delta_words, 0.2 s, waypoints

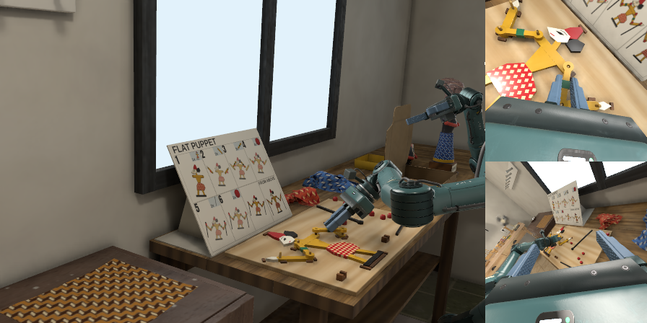R 585 195 1664, -90 29 -33, -20 40 89, 110. L 260 467 1341, -70 71 -8, -11 0 99, 17. Base. Camera 514, 1 22 98, 100 -4 0

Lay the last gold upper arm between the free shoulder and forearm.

L down 8 close 17 B500500500
